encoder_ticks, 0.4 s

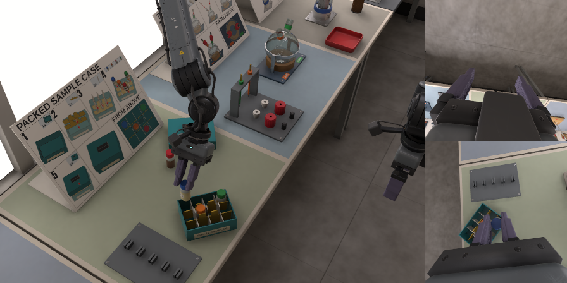R joints -11 75 -29 104 -20 -38 -73, 403 -513 144, 48 -23 -85, -44 -90 0, 24. L joints 20 -8 -34 93 11 -114 84, 463 -9 262, 0 -1 -100, 86 -51 1, 94. Torso joints 613. Base. Camera 1167 -409 1112, -69 -3 -73, -4 100 0
1919,2899,1721,3231,1824,1616,1216,24,2272,1953,1666,3109,2175,751,2999,94,613,0,0,2048

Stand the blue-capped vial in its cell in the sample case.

1925,2889,1718,3220,1827,1618,1204,14,2272,1953,1667,3109,2175,750,2999,94,613,0,0,2048
